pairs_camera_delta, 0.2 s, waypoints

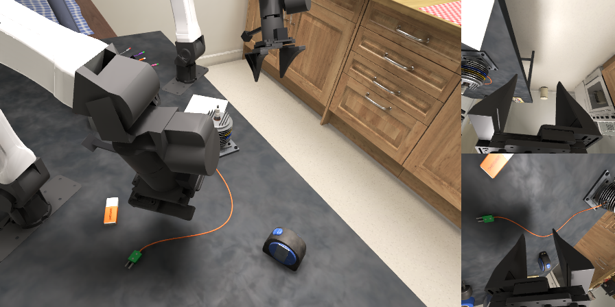R -121 68 536, 18 50 85, 28 -85 44, 53. L 106 -216 842, 12 95 29, 93 -21 29, 75. Camera 533, 8 -71 -69

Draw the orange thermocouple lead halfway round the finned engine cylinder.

R: position x=+19 y=+12 z=+5 rotation rx=+0.6 ry=+11.3 rz=+25.3 grip=-6
